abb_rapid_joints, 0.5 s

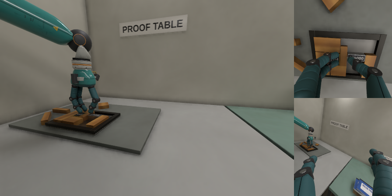R joints 17 62 36 131 116 -57 59, 355 -231 1268, 52 85 -7, 82 -47 33, 126, tips 0 -75 146, 12 74 147, -12 74 147. L joints 74 117 -85 116 -79 69 -46, 286 516 956, -2 4 -100, 50 -86 -4, 21, tips 0 20 145, 12 -18 147, -12 -18 147. Torso joints 486. Base. Head 46 13. Camera 173 67 1095, 68 70 -23, 72 -70 0
T_ROB_R: MoveAbsJ [16.7,61.9,35.7,131.3,115.9,-57.4,58.9], vmax, fine, tool0;
T_ROB_R: g_MoveTo 126.1;
T_ROB_R: Set_thumb [0.0,-74.9,145.6];
T_ROB_R: Set_index [11.5,73.6,146.7];
T_ROB_R: Set_middle [-11.5,73.6,146.7];
T_ROB_L: MoveAbsJ [73.6,116.6,-85.0,116.0,-79.1,69.1,-45.8], vmax, fine, tool0;
T_ROB_L: g_MoveTo 21.0;
T_ROB_L: Set_thumb [0.0,19.9,145.5];
T_ROB_L: Set_index [11.5,-18.1,147.1];
T_ROB_L: Set_middle [-11.5,-18.2,147.2];
Set_torso [486.0];
Set_base [0.0,0.0,0.0];
Set_head [45.9,13.4];

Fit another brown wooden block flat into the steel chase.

T_ROB_L: MoveAbsJ [73.9,117.0,-84.3,116.0,-78.6,70.0,-45.5], vmax, fine, tool0;
T_ROB_L: g_MoveTo 30.0;
T_ROB_L: Set_thumb [0.0,24.8,145.5];
T_ROB_L: Set_index [11.5,-23.6,146.1];
T_ROB_L: Set_middle [-11.5,-23.7,146.3];
Set_base [0.1,0.1,0.0];
